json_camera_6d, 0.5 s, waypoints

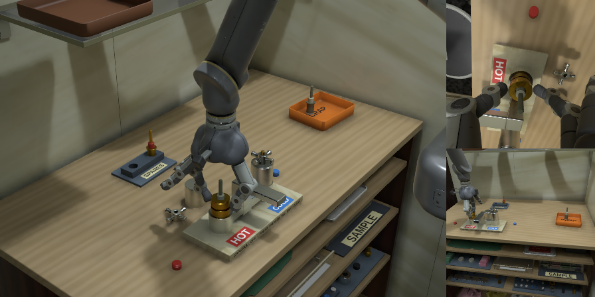R -5 102 1330, 0 86 51, -86 -26 44, 45, tips 0 -35 176, 30 119 162, 0 33 178, -30 125 157. Camera 860, 0 -86 -51
{"arm": {"position": [-0.005, 0.102, 1.330], "rotation": [-0.509, 0.433, -0.744, -0.861, -0.260, 0.437], "gripper": 0.045, "thumb": [0.000, -0.035, 0.176], "index": [0.030, 0.119, 0.162], "middle": [0.000, 0.033, 0.178], "ring": [-0.030, 0.125, 0.157]}}

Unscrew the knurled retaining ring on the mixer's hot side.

{"arm": {"position": [-0.005, 0.102, 1.330], "rotation": [-1.000, 0.009, -0.027, -0.028, -0.504, 0.863], "gripper": 0.036, "thumb": [0.000, -0.031, 0.176], "index": [0.030, 0.125, 0.157], "middle": [0.000, 0.028, 0.178], "ring": [-0.030, 0.125, 0.157]}}
